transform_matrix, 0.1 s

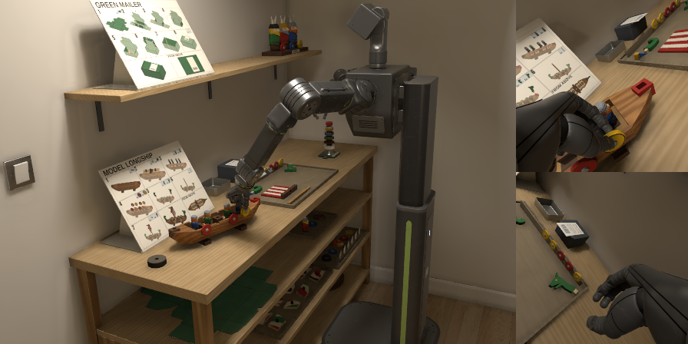R 402 -327 1095, 0 0 -100, 97 25 0, 18, tips 12 24 105, 20 54 105, 5 55 105, -8 34 55, -18 33 50. L 388 430 928, -5 -20 -98, -93 36 -2, 1, tips 13 -32 105, 19 -47 105, 6 -46 105, -9 -36 47, -18 -35 43. Base. Camera -452 1833 1574, 46 -83 -30, -88 -47 -4
right matrix: -0.255 0.967 -0.003 0.402 0.967 0.255 0.001 -0.327 0.002 -0.002 -1.000 1.095; gripper: 0.018; thumb: 0.012 0.024 0.105; index: 0.020 0.054 0.105; middle: 0.005 0.055 0.105; ring: -0.008 0.034 0.055; little: -0.018 0.033 0.050
left matrix: -0.356 -0.933 -0.054 0.388 -0.912 0.359 -0.198 0.430 0.204 -0.021 -0.979 0.928; gripper: 0.001; thumb: 0.013 -0.032 0.105; index: 0.019 -0.047 0.105; middle: 0.006 -0.046 0.105; ring: -0.009 -0.036 0.047; little: -0.018 -0.035 0.043
base: 0.000 0.000 0.000

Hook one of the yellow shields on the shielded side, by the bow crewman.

right matrix: -0.255 0.967 -0.004 0.402 0.967 0.255 0.001 -0.327 0.002 -0.004 -1.000 1.095; index: 0.020 0.055 0.106; middle: 0.005 0.054 0.105
left matrix: -0.354 -0.933 -0.063 0.388 -0.907 0.359 -0.222 0.430 0.229 -0.022 -0.973 0.922; gripper: 0.000; thumb: 0.013 -0.045 0.101; index: 0.018 -0.041 0.102; middle: 0.005 -0.040 0.102; ring: -0.009 -0.036 0.046
